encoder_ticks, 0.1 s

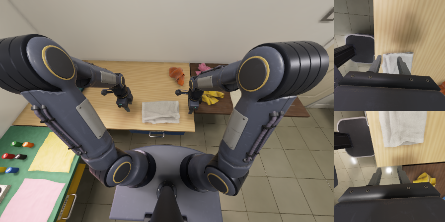R joints -40 35 -30 113 -4 41 107, 405 -121 942, 0 0 -100, 100 1 0, 45. L joints -23 26 -34 115 -8 40 -92, 402 260 942, 0 0 -100, 100 1 0, 45. Torso joints 548. Base. Head 3 60. Camera 39 4 1544, 49 3 -87, 5 -100 0
1595,2442,1705,3335,1998,2514,3261,45,1791,2345,1657,3355,1951,2504,1004,45,548,0,0,2048,2081,2734

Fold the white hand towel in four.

1598,2459,1711,3331,2004,2503,3263,45,1792,2359,1662,3358,1958,2491,1012,45,548,0,0,2048,2083,2734
